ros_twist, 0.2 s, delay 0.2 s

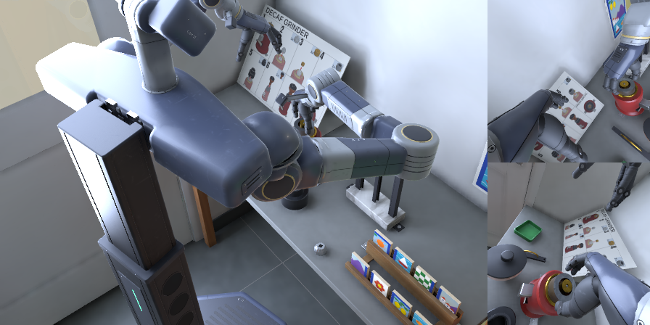R 477 2 960, -1 0 -100, 57 82 -1, 62, tips 15 9 124, 24 86 126, 6 85 125, -10 40 66, -21 39 59. L 516 189 1094, 0 0 -100, -83 56 0, 96, tips 15 12 123, 21 -106 124, 4 -106 125, -13 -107 122, -28 -104 102. Base. Camera -432 -672 1981, 48 50 -72, 65 -75 -8

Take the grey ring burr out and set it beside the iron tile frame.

right_twist: {linear: {x: -0.001, y: 0.000, z: -0.006}, angular: {x: 0.00, y: 0.00, z: 0.00}}
right_gripper: {position: 0.054}
right_thumb: {thumb_x: 0.000, thumb_y: -0.015, thumb_z: 0.000}
right_index: {index_x: 0.000, index_y: -0.016, index_z: 0.000}
right_middle: {middle_x: 0.005, middle_y: 0.008, middle_z: 0.000}
right_ring: {ring_x: 0.000, ring_y: 0.000, ring_z: 0.000}
right_little: {little_x: 0.000, little_y: 0.000, little_z: 0.000}
left_twist: {linear: {x: 0.000, y: 0.000, z: 0.000}, angular: {x: 0.00, y: 0.00, z: 0.00}}
left_gripper: {position: 0.096}
left_thumb: {thumb_x: 0.000, thumb_y: 0.000, thumb_z: 0.000}
left_index: {index_x: 0.000, index_y: 0.000, index_z: 0.000}
left_middle: {middle_x: 0.000, middle_y: 0.000, middle_z: 0.000}
left_ring: {ring_x: 0.000, ring_y: 0.000, ring_z: 0.000}
left_little: {little_x: 0.000, little_y: 0.000, little_z: 0.000}
cmd_vel: {linear: {x: 0.000, y: 0.000}, angular: {z: 0.00}}
